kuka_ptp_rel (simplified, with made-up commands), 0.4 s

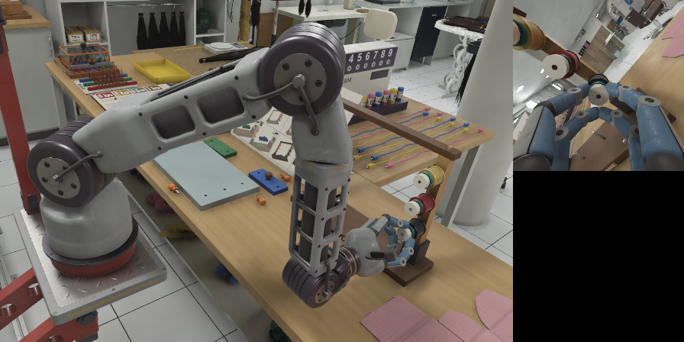R joints 49 54 123 -48 -88 144, 801 -326 113, 100 -2 0, -1 -62 -78, 18, tips 18 -17 146, 18 17 146, -18 5 142, -18 -5 142. Torso joints 440. Base. Camera 120 -678 648, 54 67 -51, 81 -59 8

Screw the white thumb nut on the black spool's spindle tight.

PTP_REL {A1 0.50, A2 -0.58, A3 -0.20, A4 -0.52, A5 0.48, A6 0.60}
GRIP(0.0)
SET_index({index_x -1.0, index_y 0.1, index_z 0.5})
